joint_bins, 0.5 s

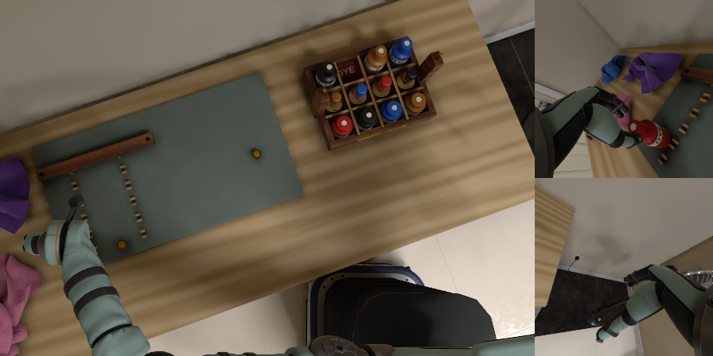R joints 126 121 -97 130 -124 89 -152, 418 -404 1053, 0 0 -100, 96 -30 0, 81, tips 13 -10 103, 18 89 104, 3 90 105. L joints 39 119 -65 73 107 -64 98, 305 795 944, 0 0 -100, 12 -99 0, 40, tips 13 -13 105, 17 -66 105, 3 -65 106. Torso joints 180. Base. Camera 315 356 1978, 12 0 -99, 1 -100 0

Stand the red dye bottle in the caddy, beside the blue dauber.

128 128 128 128 128 128 128 255 128 128 128 128 128 128 128 128 128 123 125 124 131 122 137 135 127 128 128 128 128 128 128 128 128 128 128 128 128 128
